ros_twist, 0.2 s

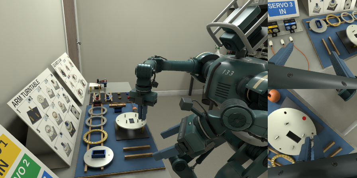R 485 43 106, -1 0 -100, -80 60 1, 8. L 490 310 170, 66 -39 -64, -51 -86 -1, 91. Base. Camera 650 693 495, -17 -92 -36, -98 17 3

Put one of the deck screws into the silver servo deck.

right_twist: {linear: {x: 0.000, y: 0.005, z: -0.031}, angular: {x: 0.01, y: 0.02, z: 0.05}}
right_gripper: {position: 0.000}
left_twist: {linear: {x: 0.000, y: 0.000, z: 0.000}, angular: {x: 0.00, y: 0.00, z: 0.00}}
left_gripper: {position: 0.091}
cmd_vel: {linear: {x: 0.000, y: 0.000}, angular: {z: 0.00}}
